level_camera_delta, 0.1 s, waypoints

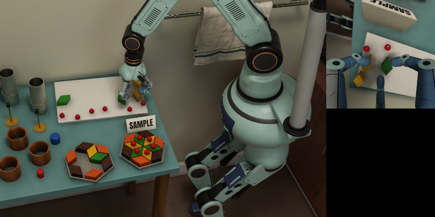R -27 1179 1261, -1 100 -1, -100 -1 -2, 46, tips 0 -31 133, 27 16 133, -27 15 133. Base. Camera 1248, 5 70 71, 100 -8 0

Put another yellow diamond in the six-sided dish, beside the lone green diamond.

R520520541501496499499t500500500i500500500m500500500 B499500500
